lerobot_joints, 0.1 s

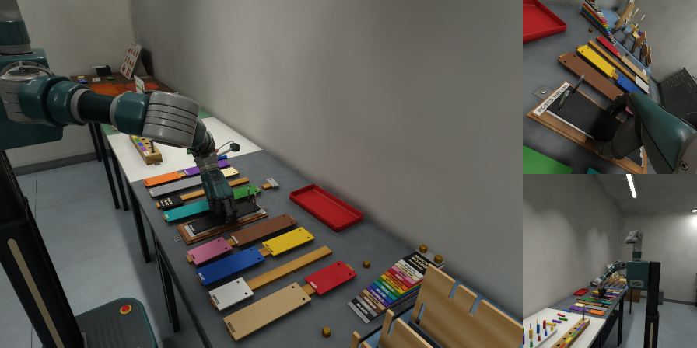R joints 87 50 -121 108 -120 94 -23, 450 -294 31, 0 -1 -100, -2 -100 1, 56, tips 15 11 124, 24 82 126, 6 82 125, -9 41 64, -21 39 58. Torso joints 763. Base. Camera 119 -1028 598, 47 75 -47, 85 -53 0
{"j1.pos": 87.2, "j2.pos": 50.4, "j3.pos": -120.8, "j4.pos": 108.2, "j5.pos": -119.6, "j6.pos": 94.3, "j7.pos": -23.2, "grip.pos": 59, "thumb_x.pos": 15.0, "thumb_y.pos": 11.1, "thumb_z.pos": 124.5, "index_x.pos": 23.5, "index_y.pos": 82.2, "index_z.pos": 125.5, "middle_x.pos": 6.3, "middle_y.pos": 82.4, "middle_z.pos": 125.5, "ring_x.pos": -9.5, "ring_y.pos": 40.5, "ring_z.pos": 63.5, "little_x.pos": -21.1, "little_y.pos": 39.4, "little_z.pos": 57.6, "t1.pos": 762.8, "forward.pos": 0.0, "left.pos": 0.0, "turn_left.pos": 0.0}

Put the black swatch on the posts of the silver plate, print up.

{"j1.pos": 86.6, "j2.pos": 50.0, "j3.pos": -120.8, "j4.pos": 107.7, "j5.pos": -119.9, "j6.pos": 93.8, "j7.pos": -23.0, "grip.pos": 57, "thumb_x.pos": 15.0, "thumb_y.pos": 11.1, "thumb_z.pos": 124.5, "index_x.pos": 23.5, "index_y.pos": 81.8, "index_z.pos": 125.5, "middle_x.pos": 6.2, "middle_y.pos": 82.1, "middle_z.pos": 125.3, "ring_x.pos": -9.6, "ring_y.pos": 40.6, "ring_z.pos": 64.0, "little_x.pos": -20.5, "little_y.pos": 39.4, "little_z.pos": 58.3, "t1.pos": 762.8, "forward.pos": 0.0, "left.pos": 0.0, "turn_left.pos": 0.0}
